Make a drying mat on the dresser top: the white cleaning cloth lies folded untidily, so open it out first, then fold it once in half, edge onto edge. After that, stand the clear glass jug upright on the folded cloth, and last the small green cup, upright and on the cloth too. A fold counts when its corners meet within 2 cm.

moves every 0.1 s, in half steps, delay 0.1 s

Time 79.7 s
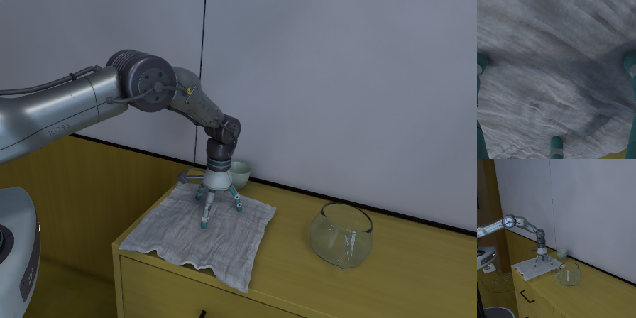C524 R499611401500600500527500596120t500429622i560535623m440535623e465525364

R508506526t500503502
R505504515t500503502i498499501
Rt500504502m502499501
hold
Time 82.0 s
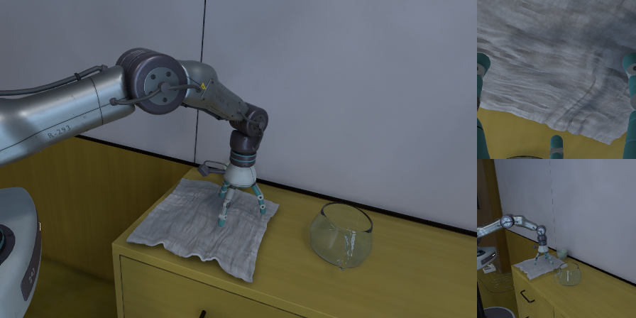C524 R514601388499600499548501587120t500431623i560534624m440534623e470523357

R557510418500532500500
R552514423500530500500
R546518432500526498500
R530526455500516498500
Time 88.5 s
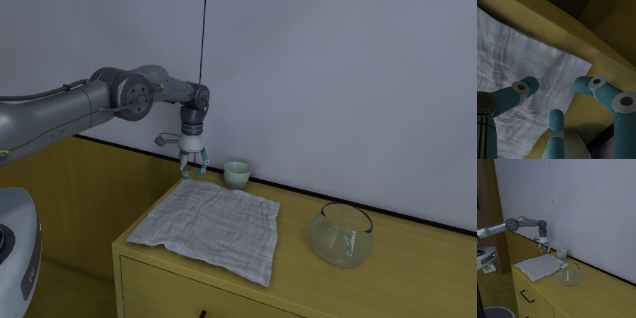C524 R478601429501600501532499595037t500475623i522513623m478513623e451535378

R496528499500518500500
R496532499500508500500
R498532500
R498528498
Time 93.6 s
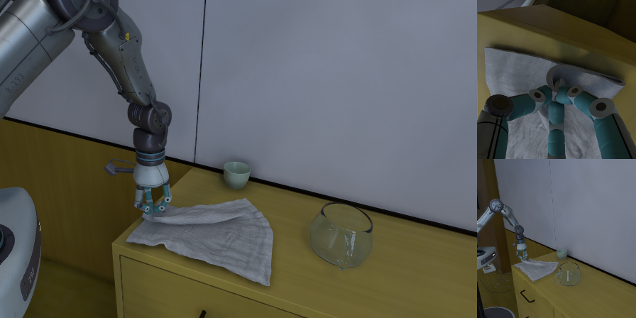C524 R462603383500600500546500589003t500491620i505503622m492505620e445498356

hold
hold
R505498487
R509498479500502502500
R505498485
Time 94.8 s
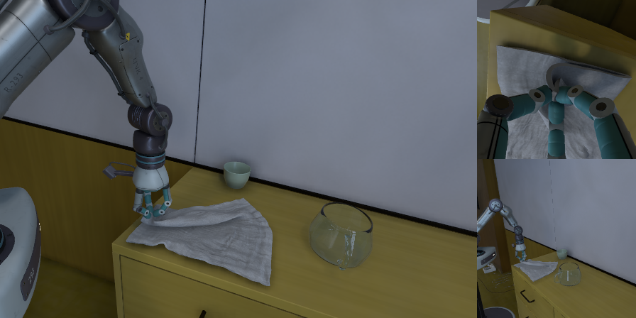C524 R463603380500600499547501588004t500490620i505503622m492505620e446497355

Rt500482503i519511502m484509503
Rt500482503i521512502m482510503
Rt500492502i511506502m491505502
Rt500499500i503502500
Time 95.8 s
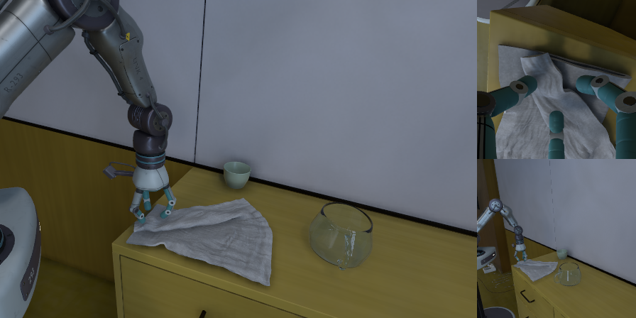C524 R463603380500600499547501588041t500473623i524514623m477513623e446497355

R506458499502498500500t500508497i489494496m511494496
R525446510502492498500t500504499i496498499m505497499
R546444524502484498500t500509497i490494496m510494496
R566462537503476497500t500496502i505503502m495503502
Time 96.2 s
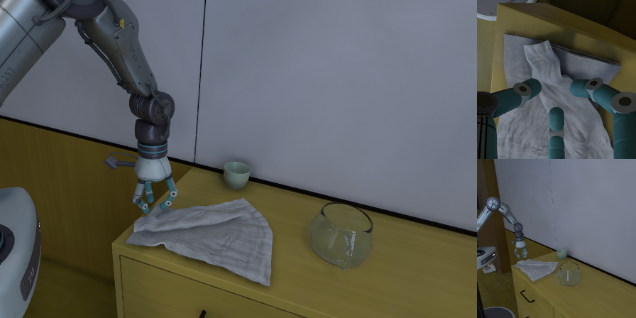C524 R466595381500600500545500589027t500478621i517510621m484509621e444494351

R580484546503472497500
R587496550503468497500i507504503
R589500550503466495500
R590504548506466491500
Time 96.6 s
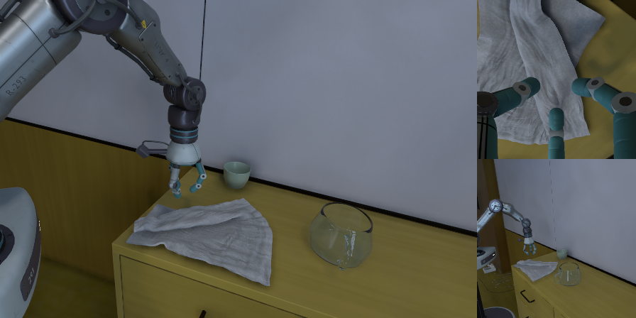C524 R482590391502600502526498597035t500475623i521512622m480512623e451499354

R588510548508468490500
R586518546509468488500
R586522546509468486500
R583522543507470485500
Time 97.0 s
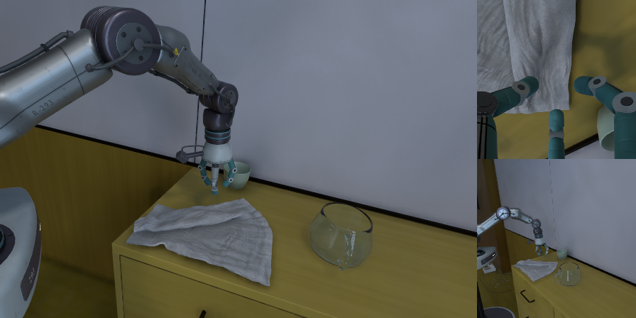C524 R501592402507599507501493600037t500475623i522513623m479512623e460512359

R576520537507472485500
R557516529507478487500
R539510519504486491500
R521504509503492495500
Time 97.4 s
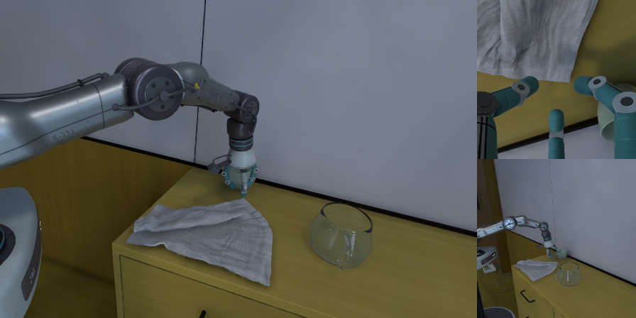C524 R517597410514598513480490597037t500475623i522513623m479512623e468529363

hold
hold
hold
R501512496
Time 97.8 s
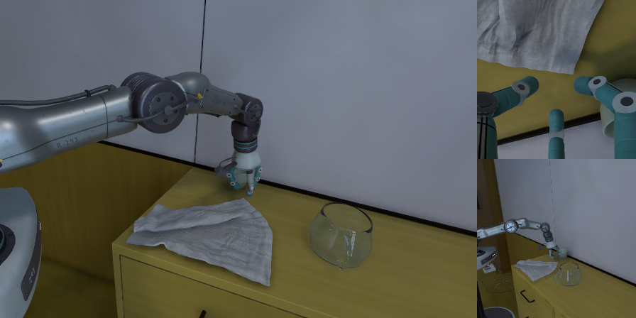C524 R520597412516598515476489596037t500475623i522513623m479512623e469533364

R501524496
R499528496
R499528494
R501528494500500500500
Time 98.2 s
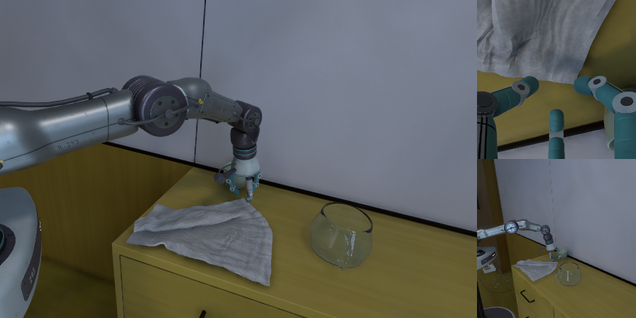C524 R520603411516598515476489597037t500475623i522513623m479512623e469535364

R501528496
R499528496
R499524496
R499512496
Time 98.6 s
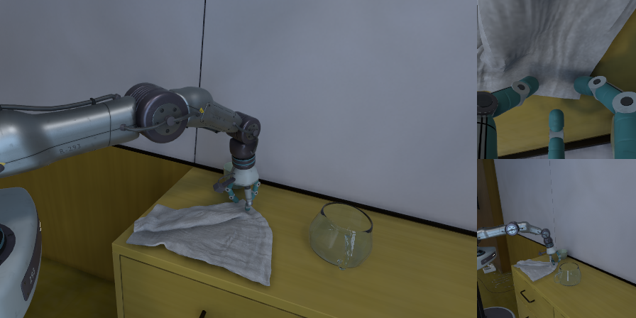C524 R520609411516598515476489597037t500475623i522513623m479512623e470538364

hold
hold
R500504498t500504500i496498500m504498500
hold
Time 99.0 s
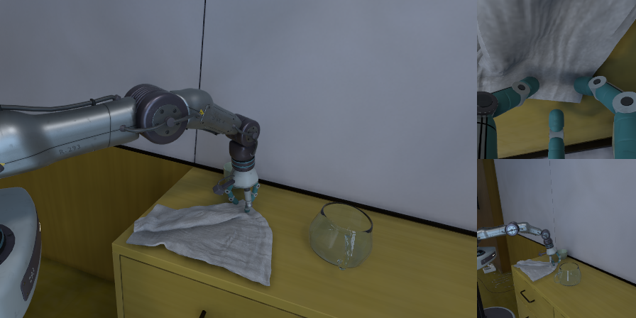C524 R520610411516598515476489597036t500476623i521512623m479512623e470538364

Rt500504500
R498504498t500504500i497498500m504498500
R498504498t500504500i497498500m504498500
Ri497498501
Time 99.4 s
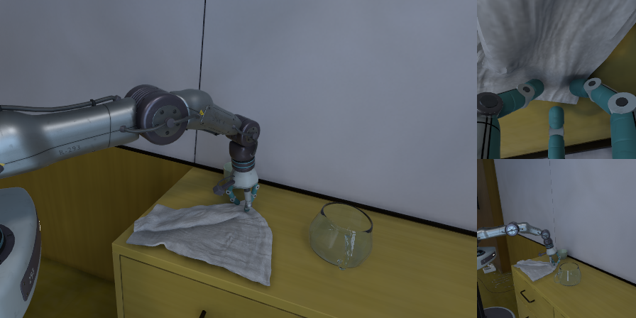C524 R520610411516598515476489597025t500481623i517510622m484509623e470538364

R500506498t500504501i497498501m504498501
Ri497498501m504498501
Rt500504500i497498500m504498500
R500508500t500504500i496498500m506497499
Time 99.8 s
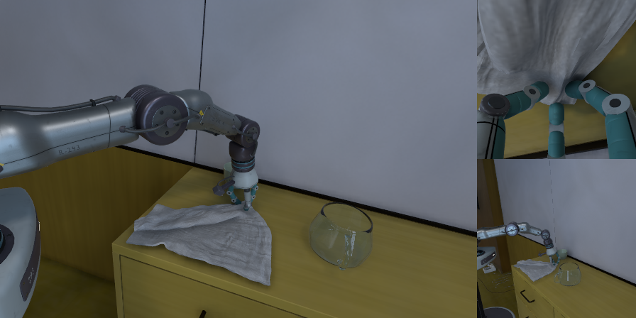C524 R520610410516598515476489597017t500485623i514508623m487508624e470539364

Rt500504500i496498500m506497499
Rt500503501
Rt500503501i497498501m504497500
Rt500504501i497498501m505497500
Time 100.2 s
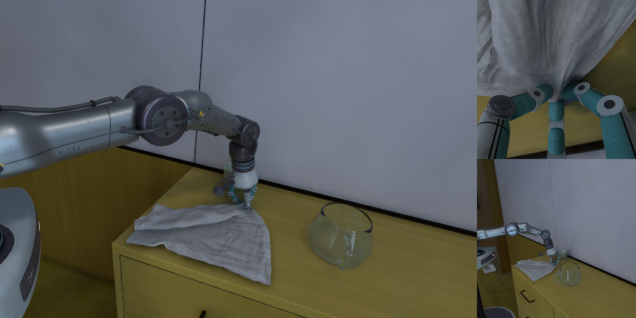C524 R520610411516598515476489597008t500490623i510506623m491505624e470539364

Rt500499500i496498500
Ri495497500m507496499
Ri494497499m503498498
hold
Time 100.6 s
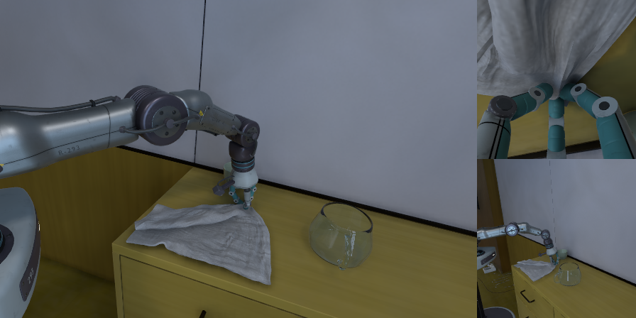C524 R520610411516598515476489596006t500489623i508505624m493504625e470539364

Rt500508497i491495494m512493493
Rt500521488i476486479m527484477
Rt500531477i466480461m537479458
Rt500532473i465480455m538478451
Ri465480457
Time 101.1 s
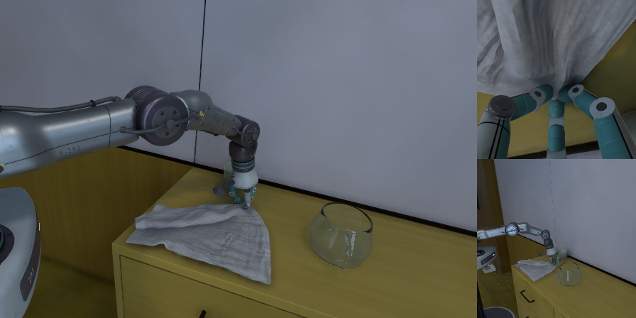C524 R520610411516598515476489597002t500490622i506503623m495503624e470539364

hold
R499496494m537479452
R500478490
R502452480498500502500
R506428464495500503500
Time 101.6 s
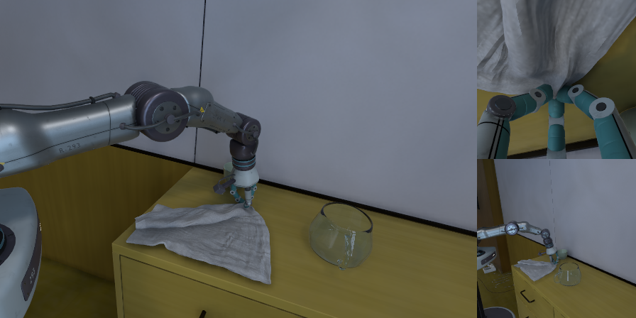C524 R520607410516598515476490597002t500490622i506503622m495503624e470537364

R508418453495500503500
R510420445495500503500
R510430435493500505500
R513442423492500507500
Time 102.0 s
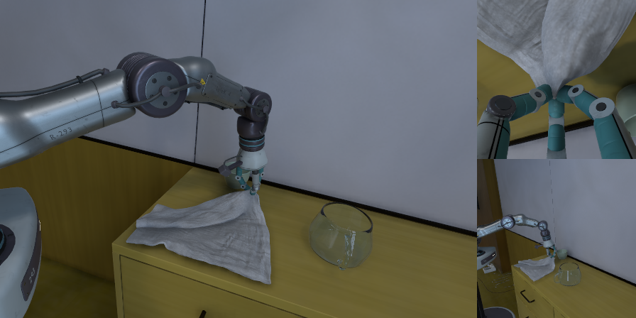C524 R522591400514598511476492597002t500490622i506503622m495503624e470525359

R515462413492500508500
R516486409492500508500
R516508411492500508500
R514522419494500509500
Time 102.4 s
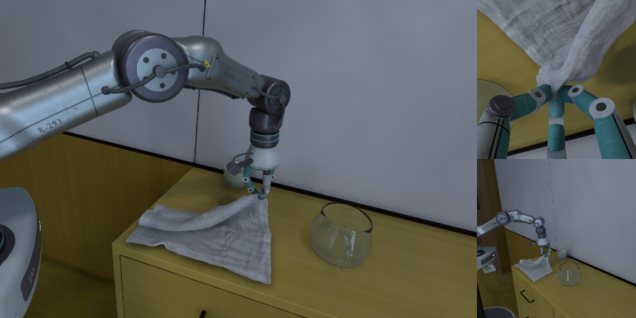C524 R525585381508600505477497597002t500490622i506503622m495503624e472517350

R511534431494500507500
R509540443496500507500
R507544448497500505500
R507544450497500505500
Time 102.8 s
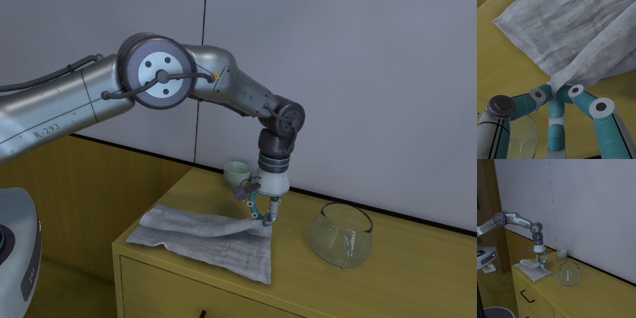C524 R527592368503600501477499597001t500490622i505503622m495503624e475517344

R508540453497500505500
R505536460
R504524472500500502500
R501510486
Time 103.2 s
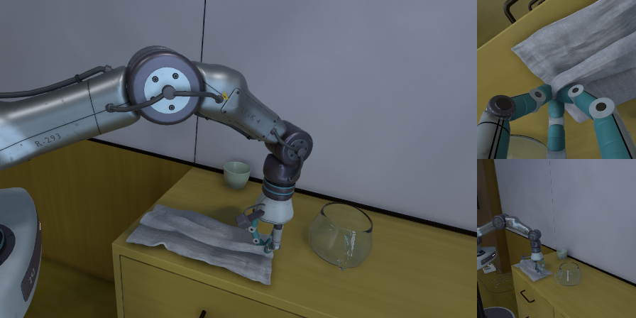C524 R528601359499600500477500597001t500490622i505503622m495503624e479520340

hold
hold
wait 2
R503484507500500498500
R504468517501500496500
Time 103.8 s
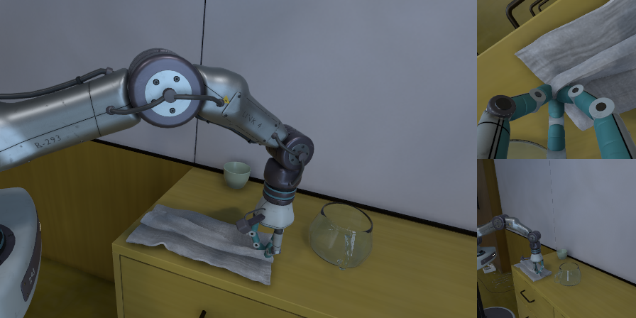C524 R528601358499600500477500597001t500490622i505503622m495503624e480521339

R505456524501500496500
R506452528503500495500
R508458537504500493500
R508470539503500495500
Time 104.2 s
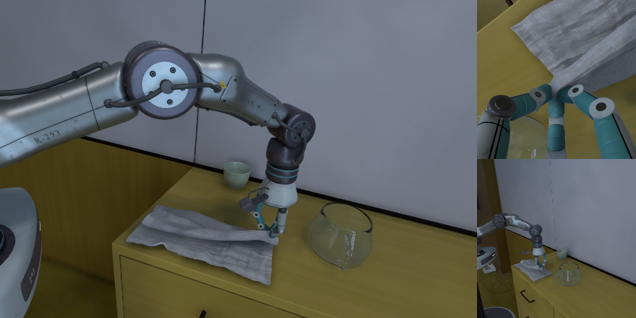C524 R530591365504600502477499597001t500490622i505503622m495503624e477519342

R504498519
R498524498500500502500
R496536481499500504500
R495536474499500506500
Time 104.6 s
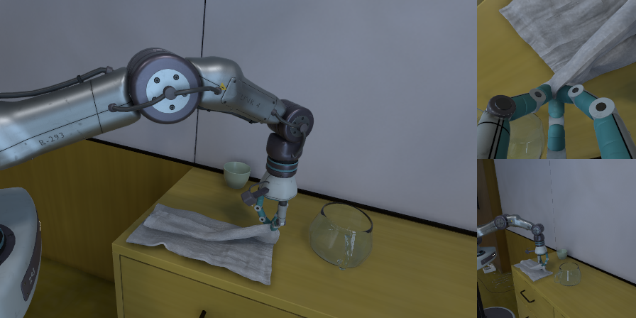C524 R531595367503600501477499597001t500490622i505503622m495503624e478522343

R495532474499500506500
R497528479499500504500
R497516487500500502500
hold
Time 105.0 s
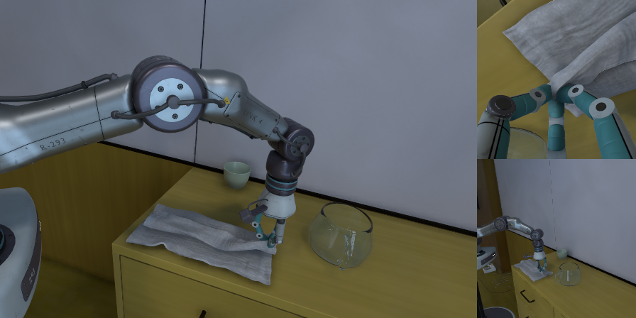C524 R530600363500600500477500597001t500490622i505503622m495503624e480524342

hold
hold
R498508491
R495516487
R494518482
